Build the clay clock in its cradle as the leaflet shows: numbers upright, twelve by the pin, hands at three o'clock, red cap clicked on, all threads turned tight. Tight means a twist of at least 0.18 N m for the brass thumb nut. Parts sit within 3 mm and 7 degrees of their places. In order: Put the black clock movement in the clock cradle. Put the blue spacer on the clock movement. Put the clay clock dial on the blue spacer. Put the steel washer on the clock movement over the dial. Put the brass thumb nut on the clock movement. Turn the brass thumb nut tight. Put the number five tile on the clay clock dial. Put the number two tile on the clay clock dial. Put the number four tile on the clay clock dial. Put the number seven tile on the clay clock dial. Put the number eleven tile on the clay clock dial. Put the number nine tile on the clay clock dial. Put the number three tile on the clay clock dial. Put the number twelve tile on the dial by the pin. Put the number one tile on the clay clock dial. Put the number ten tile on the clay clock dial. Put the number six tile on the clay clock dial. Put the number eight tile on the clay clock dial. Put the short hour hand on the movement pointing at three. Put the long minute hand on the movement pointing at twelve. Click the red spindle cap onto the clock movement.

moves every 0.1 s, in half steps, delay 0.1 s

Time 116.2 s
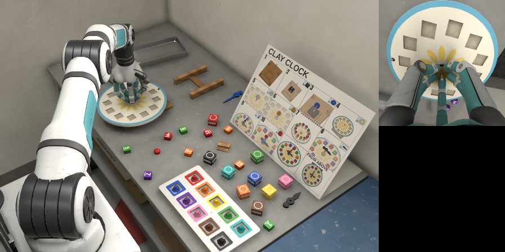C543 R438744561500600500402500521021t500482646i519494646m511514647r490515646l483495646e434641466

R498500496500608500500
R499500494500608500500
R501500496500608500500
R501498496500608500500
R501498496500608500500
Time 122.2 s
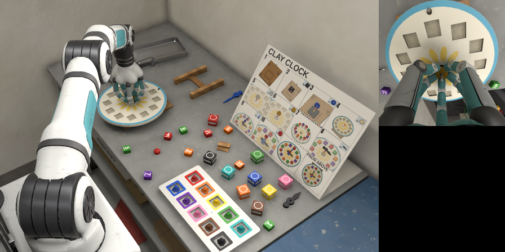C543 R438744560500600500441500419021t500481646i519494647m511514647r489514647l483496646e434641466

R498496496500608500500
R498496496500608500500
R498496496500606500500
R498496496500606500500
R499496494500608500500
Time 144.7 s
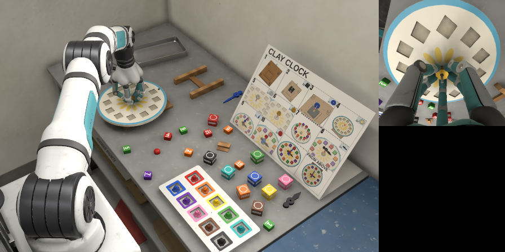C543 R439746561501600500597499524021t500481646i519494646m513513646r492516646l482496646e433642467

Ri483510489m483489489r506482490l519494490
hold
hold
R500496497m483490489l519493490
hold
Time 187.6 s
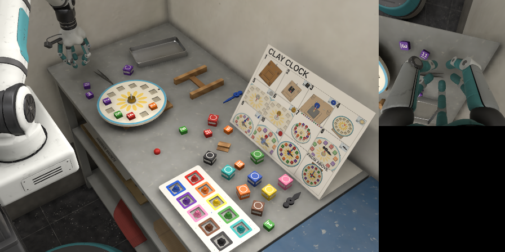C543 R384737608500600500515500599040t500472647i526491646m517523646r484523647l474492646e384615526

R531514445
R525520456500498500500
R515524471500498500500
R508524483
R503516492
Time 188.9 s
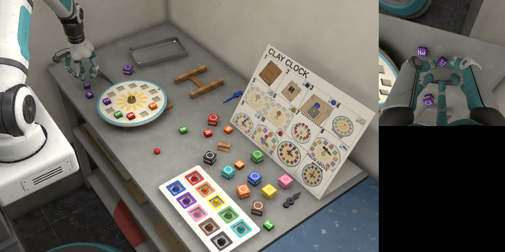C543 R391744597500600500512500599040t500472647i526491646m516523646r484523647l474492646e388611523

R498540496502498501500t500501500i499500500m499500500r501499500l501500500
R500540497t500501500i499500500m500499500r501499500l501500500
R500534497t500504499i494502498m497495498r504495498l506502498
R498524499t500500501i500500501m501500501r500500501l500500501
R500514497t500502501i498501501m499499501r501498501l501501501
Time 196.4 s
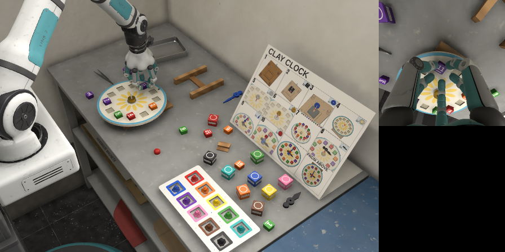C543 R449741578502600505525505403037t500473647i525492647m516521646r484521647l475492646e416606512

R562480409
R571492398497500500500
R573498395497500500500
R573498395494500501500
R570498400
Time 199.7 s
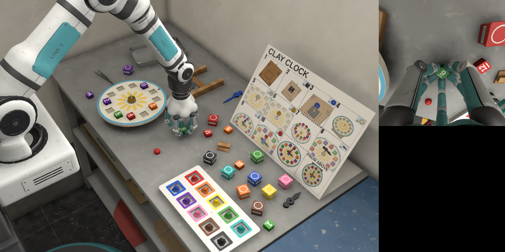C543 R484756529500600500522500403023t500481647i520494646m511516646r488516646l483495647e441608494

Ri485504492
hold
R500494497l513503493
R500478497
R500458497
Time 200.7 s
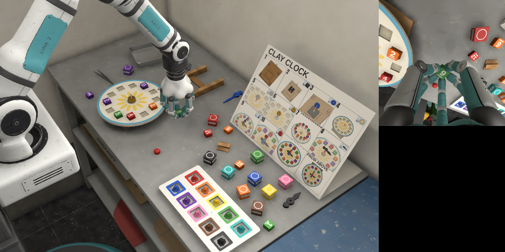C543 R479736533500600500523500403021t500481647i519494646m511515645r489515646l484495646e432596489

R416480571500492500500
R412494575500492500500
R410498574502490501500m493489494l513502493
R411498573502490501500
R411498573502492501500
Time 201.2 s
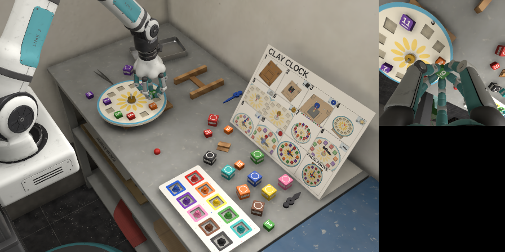C543 R457732552501600500531500405021t500481647i519494646m511515646r489515646l484495646e419593496

R411498573502492501500
R413500571502492501500
R421504567502492501500
R430510559502492501500
R444522545
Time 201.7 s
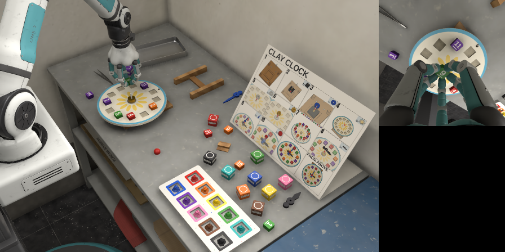C543 R434733572500600500538500408021t500481647i519494646m511515646r489515646l484495646e408596505

R459534532500496500500
R476538517
R489534507t500512494m494489493l513501493
R497518500
hold
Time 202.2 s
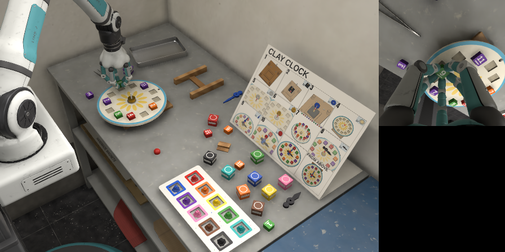C543 R426742579500600500540499409021t500481647i519494646m511515646r489515646l484495646e405602513

hold
R500498497
hold
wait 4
R498506496507500501500
R499512494510500500500
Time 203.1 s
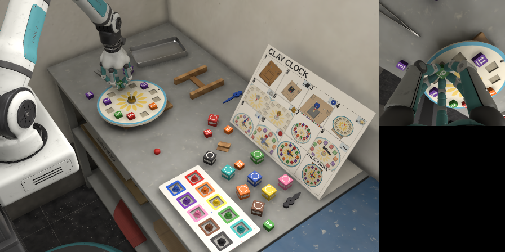C543 R426742579500600501540500409021t500481647i519494646m511515646r489515646l484495646e405603514

R501512496
R500506497503500500500
R500504497
R500504497i484503492r509489493
hold
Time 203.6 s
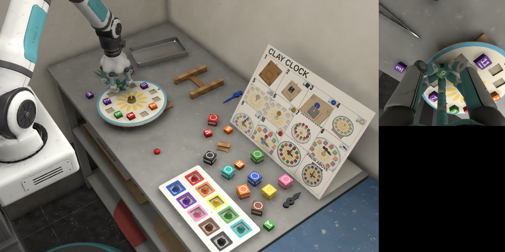C543 R426745578500600505540504409021t500481647i519494646m511515646r489515646l484495646e406603514

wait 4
R500496497t500506497i492502496m497494497r505494497l507500497
Rt500499500i499500500m500499500r500499500l501500500
Ri501500500m500501500r500501500l499500500
Rm500501500r500501500
Rt500500499i500500499m500501499r500501499l499500499
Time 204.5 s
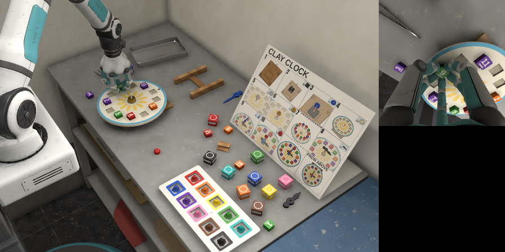C543 R426745578500600505540504409024t500479647i521493647m511516646r488516647l483494647e406603514

Rt500499499i501500499m501501499r499501499
Rt500498500i502499500m502502500r498502500l498499500
Rt500498500i502499500
Rm501500500r499501500l498499500
R498494499t500498500m501501500r499501500l497499500
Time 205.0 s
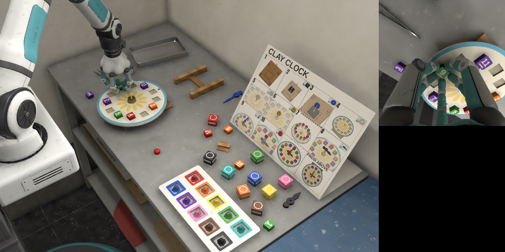C543 R426745578500600505540504409029t500477647i523493646m513518646r487518646l481494646e406603514

R491476498500492500500t500495500i504499500m503504500r497504500l494498500
R482460501500480500500m503505501l494498501
R460462502498456499500
R441474504497434498500
R425486507497420498500
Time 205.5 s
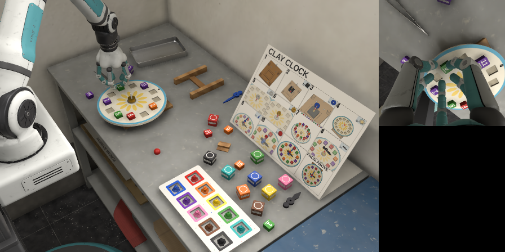C543 R422739579500600504555504417038t500472647i526492646m516522646r484522646l474492646e403600512

R423492507497414498500
R427498505497416498500
R434502506498424499500
R443510504497436500500
R453516504497448500500
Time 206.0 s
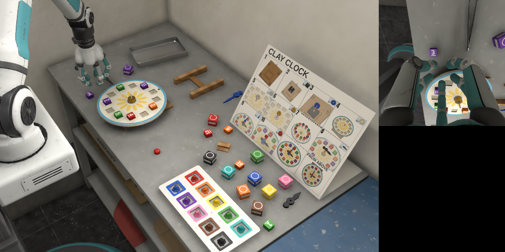C543 R403738581501600501597500476039t500472647i527492646m516522647r484522646l474492647e393599513

R468524502499464502500
R480526499500480500500
R492518497500492500500
hold
R500498497502500501500
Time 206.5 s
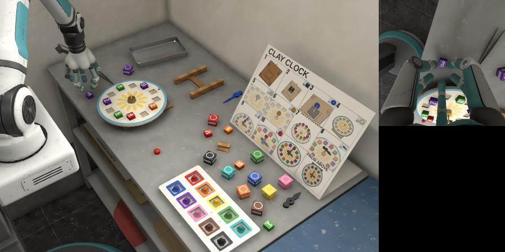C543 R395744582500600500600500506039t500472647i527492646m516522647r484522646l474492647e390603517

hold
hold
hold
hold
R501514498t500502500i498501500m499498500r501498500l502501500
R501530498500502500500t500503499i497501499m498497499r502497499l504501499
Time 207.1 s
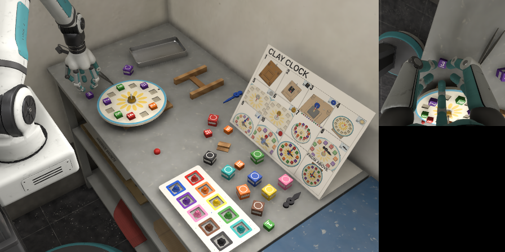C543 R395744582500600500600500506039t500472647i527492646m516522647r484522646l474492647e390602516

R501538498t500506497i492502497m495493496r505493496l509503496
R498538499500502500500t500501500i499500500m500499500r501500500l501500500
R500534497t500501500i498500499m499498499r501498499l502501499
R500526497t500497502i503499502m502503502r498503502l497499502
R500512497t500502501i499500501m499499501r500499501l502500501
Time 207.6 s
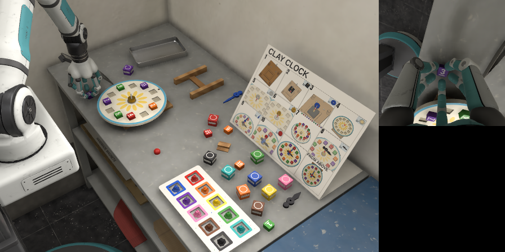C543 R395754582500600500600500505031t500476646i522493645m514518645r486519645l479493645e390609521

R500504497t500503501i499501502r501499502
R500500497t500505500i497501501m498497501r502498501l504501501
R500500497t500505500i496501500m497497500r503497500l504502500
Rt500505500i495502500m497496500r503496500l505502500
Rt500500499i495502500m500500499r503496500l501501500
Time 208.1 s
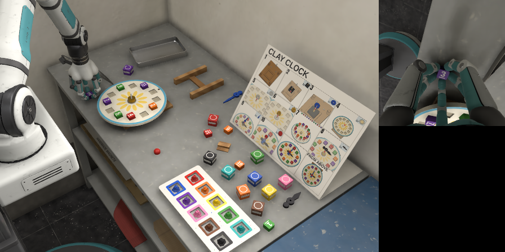C543 R395756582500600500600500505025t500480647i520493647m513517647r488517647l481494647e391610522

Rt500499500i497501500r500499500
Rt500506497i494502496m495493496r503495496l507503496
Rt500510496i489504493m492488494r507490493l513504493
Rt500512494i485505490m489485491r510487491l517506490
hold
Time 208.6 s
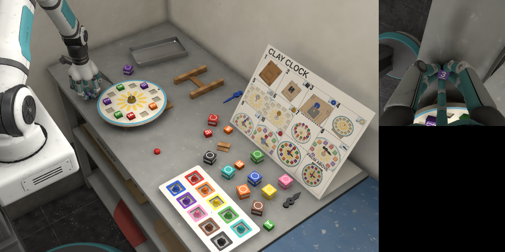C543 R395756582500600500600500505022t500482646i518494646m512517646r489515646l483494646e390610522

Ri486505492l514506492
R498494499t500510495
R498476499
R500454497
R504428495500504500500
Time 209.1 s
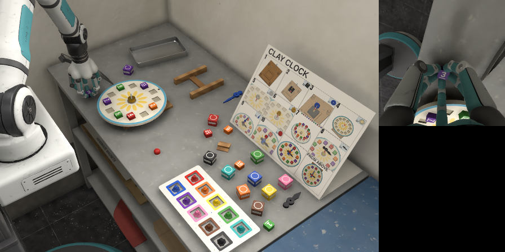C543 R395753582500600500600500505021t500483646i518494646m512517646r489515646l484494646e390609521

R512412489500510500500
R536412470500532500500l513507492
R564426451500556500500
R584456439500572500500
R593484431498582499500
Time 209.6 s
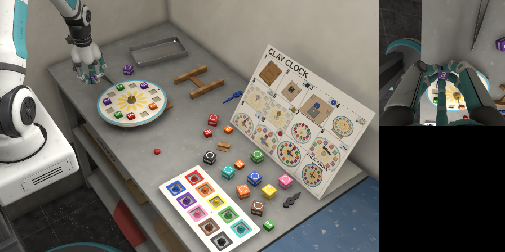C543 R405733575500600501597500475021t500483646i518494646m512517646r489515646l484494646e393595509

R597498426498586499500
R597498426500586500500
R597498426500586500500
R596498428498586499500m490485490r510489492l513508492
R590502431498580499500
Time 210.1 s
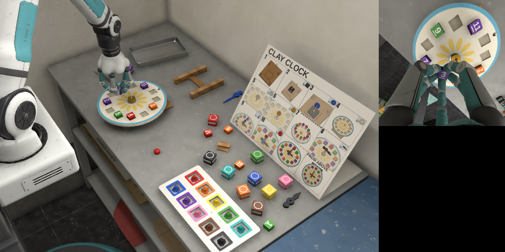C543 R431732556499600500549501413021t500483646i518494646m512517646r489515646l484494646e405589499

R581510440498570499500
R564522451500556497500
R547534463501542498500
R526540477500524500500
R512536489498510499500
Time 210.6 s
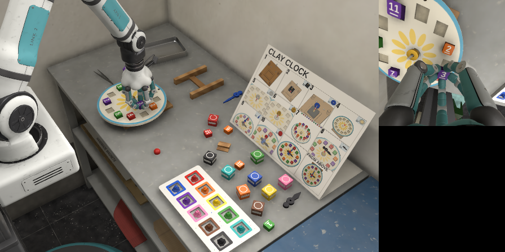C543 R449738543499600501497501400021t500483646i518494646m512517646r490515646l484494646e416590495

R504520495
R500506497501500498500i487505493m489484490l513508492
hold
hold
R498498499500500500500
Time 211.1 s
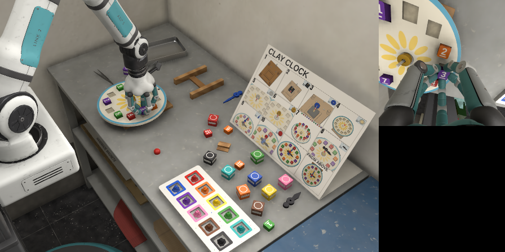C543 R450742543500600500495500400021t500483646i518494646m512516646r490515646l484495646e419593497

hold
R500498497
hold
hold
Rm488484489l512508493
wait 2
R498506499507504498500
R498512499512506497500
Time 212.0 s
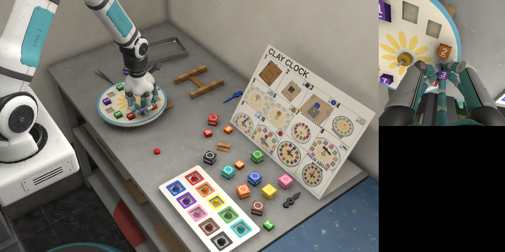C543 R450742543500600501495501400021t500483646i518494646m512517646r490515646l484495646e419593497

R500510497510504497500
R500506497
R500504497
R500504497
hold
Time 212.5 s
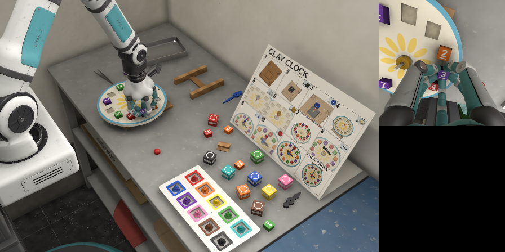C543 R450745543502600506492506400021t500483646i518494646m512517646r490515646l484495646e419594497

hold
Ri488506493
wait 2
Rt500505498i494503497m493491495r505494497l506504497
R498496499t500499500i499500500m500499500r500499500l501500500
Ri501500500m501500500r500501500l499500500
Rm500500499
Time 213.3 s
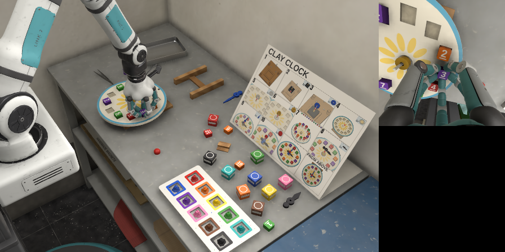C543 R450745543502600506492506400023t500482646i519494647m513517647r489516647l483494647e419594498

Rt500500499i500500499m500500499r500500499l499500499
Rt500499499i501500499m500501499r499501499l499500499
Rt500497500i502499500m501502500r498502500l497500500
Ri502499500m501502500r498502500
Rm501501500r499501500
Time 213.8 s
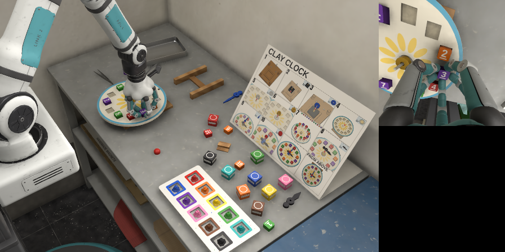C543 R450745543502600506492506400028t500480646i520494646m514519646r488518646l481494646e419594498

R502496497t500498500i502499500r499501500l497499500
R509482495t500495500i505498500m502503500r497504500l494498500
R517466491498498499500t500494500l494498500
R544462484497492498500m501502500
R574470475495488496500
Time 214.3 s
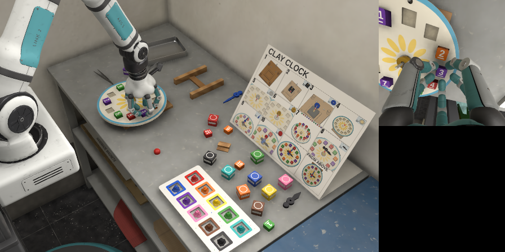C543 R452742542502600506493506400037t500474646i525492646m516522646r485521646l475492646e419592495

R597482468492484497500
R608492463491482495500
R612498462489482494500
R611498460489482494500
R603500464491482495500
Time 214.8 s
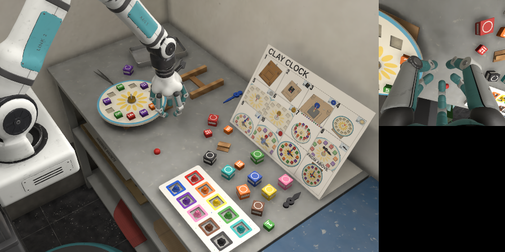C543 R477738534505600499507499400040t500472646i526491646m516523646r484523646l473492646e429595491

R592502468492484497500
R575508473492488497500
R561516477494490495500
R540524486
R522526492498496499500
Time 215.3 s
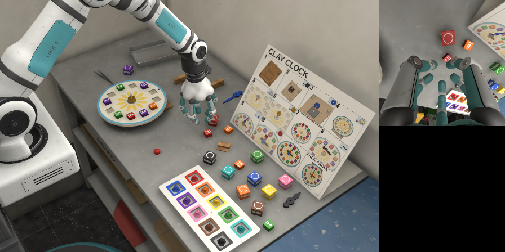C543 R500740526508599493520491402040t500472646i526491646m516523646r484523646l473492646e439603489

R509518495
hold
hold
hold
hold
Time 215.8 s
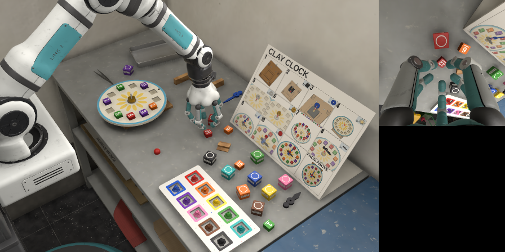C543 R504744526509599492522490403040t500472646i526491646m516523646r484523646l473492646e442606490

hold
hold
R501512496500498500500t500502500i498501500m499498500r501498500l502500500
R502528494500494500500t500501500i498501499m499498499r501498499l503501499
R504540495t500504498i493502497m495494497r504494497l508502497
R504540495t500501500i499500500m499499500r500499500l501500500
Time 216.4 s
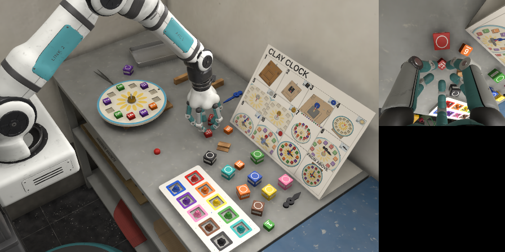C543 R504748525509599492524490404036t500473646i525492646m515521646r485521646l475492646e443608491

R502534494500498500500t500501500i498501500m499498500r501499500l502501500
R501524496t500504499i495502498m497495498r503496498l505502498
R500514497t500500501i500500501m500500501r500500501l500500501
Rt500502502i499500502m499499502r501499502l502500502
R500500497t500502501i499500502m499499502l501500502
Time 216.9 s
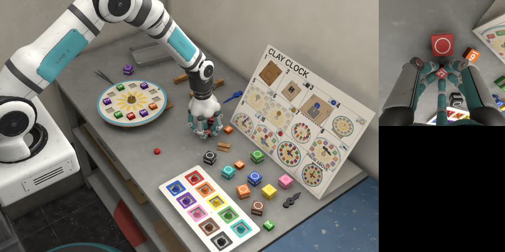C543 R505755525509599492525490404029t500476646i521493645m513517645r487518645l479493645e447614492

R500500497t500504501i497501501m498497501r502497501l504501501
Rt500505500i495502500m497496500r503496500l505502500
Rt500505500i495502500m497495500r503495500l506502500
Rt500503499i496501498m497496498r502496498l504501498
Rt500506496i490503494m494491494r506492494l510503494
Rt500510493i485505490m491487490r509487490l515505490
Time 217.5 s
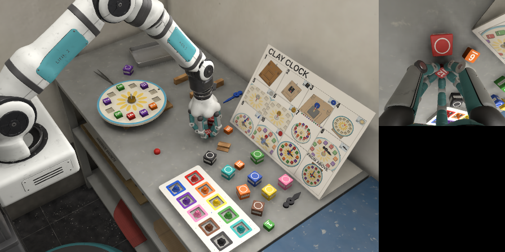C543 R505755525509599492525490404024t500480648i519494648m511515648r488516648l482494648e447614492

Rt500511494i484505491m491487491r509487491l515505491
Rr509488492
Rl514504492
R498496499
R498478499
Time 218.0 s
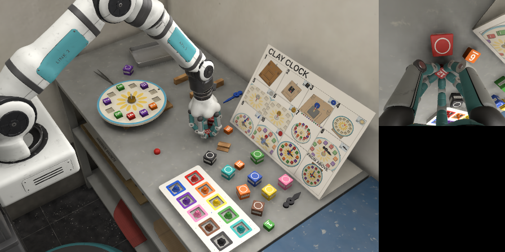C543 R505756525509599492525490404021t500480646i518494646m510514646r489515646l483495646e447614492

R497456500500496500500
R491432508499482502500
R482422516499462504500
R470438528497440508500
R460466537495424509500
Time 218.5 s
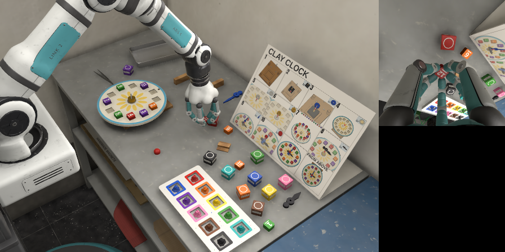C543 R502741527509599493544490411021t500480646i518494646m510514646r489515646l483495646e441605490

R456488542496414512500
R456496542497412510500
R456498542498414509500
R456498542498414509500t500511494m493488492r508489493l515503492
R458498540500414510500
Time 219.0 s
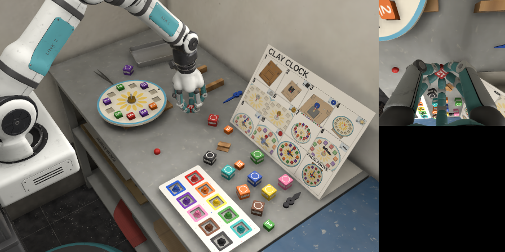C543 R490739539505600495595494469021t500480646i518494646m510514646r489515646l483495646e435603494

R459498542500412510500
R458498540501412508500
R456498542501412508500
R456498542504414508500
R459498542504414508500
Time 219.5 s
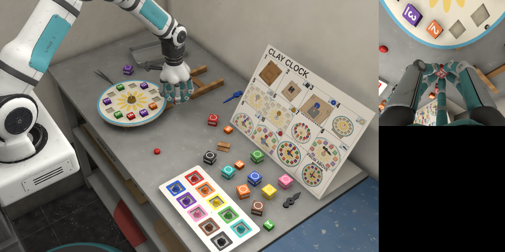C543 R479739551500600496588501548021t500480646i518494646m510514646r489515646l483494646e431603499

R459498542505412507500
R456498542505412507500
R455498541505414507500
R458498540506414505500
R462498539506420505500
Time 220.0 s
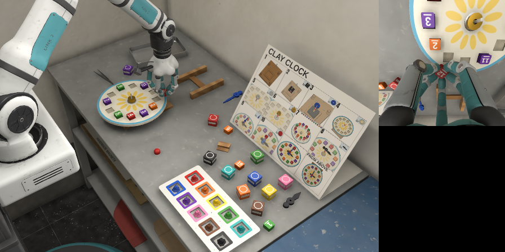C543 R467739563496600499526502596021t500480646i518494646m510514646r489515646l483494646e427605504

R465498534506428505500
R469500529508438503500
R474504523506448502500l515502491
R479510517504460501500
R486514512503470502500
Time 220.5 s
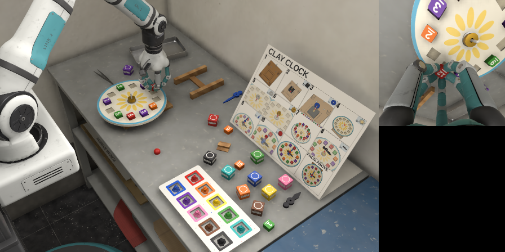C543 R459740572493600501468497595021t500480646i518494646m510514646r489515646l484494646e423607508

R493510505502484501500
hold
hold
hold
hold
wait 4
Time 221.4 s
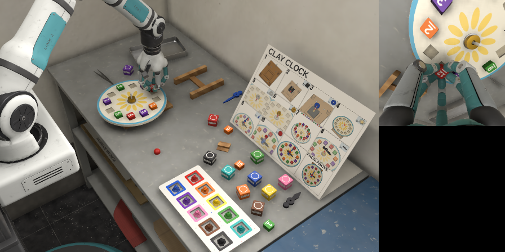C543 R457742573492600501459496591021t500480646i518494646m510514646r489515646l483494646e423608510

R498506499499498502500
R498512499499496502500i484504491m494488493r508490494l515502492
R498512499
R498506499
R500504497
R500504497
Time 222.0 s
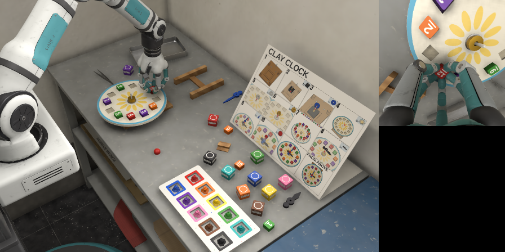C543 R457744573492600500457496590021t500480646i518494646m511514646r489515646l483494646e424610511

hold
hold
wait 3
Rt500506497i491502496m497494497r504495497l508501496
R500496497t500499500i499500500m500499500r500499500l501500500
Ri501500500m500501500r500501500l499500500
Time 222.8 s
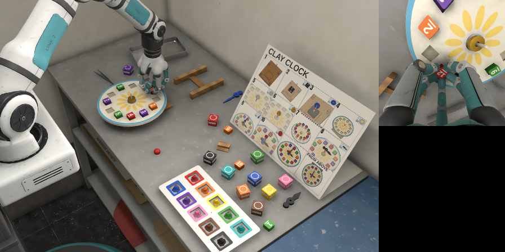C543 R457745573492600500457496590022t500480646i519493647m511514646r489515646l483494646e424611512

Rr500501500
Rt500500499i500500499m501500499r500501499l499500499
Rt500499499i501500499m501501499r499501499
Rt500498500i502499500m502501500r499502500l498499500
Rm501501500r499501500l499499500
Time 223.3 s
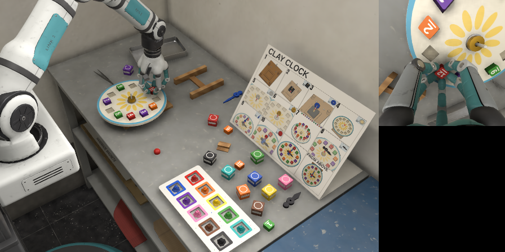C543 R457745573492600500457496590026t500477646i521493646m512516646r488517646l481494646e424611511

Rm501502500l498499500
R502490491i501500500m501503500r499501500l497499500
R508478481500498500500
R520472462500496500500r499501501
R535476436500494500500
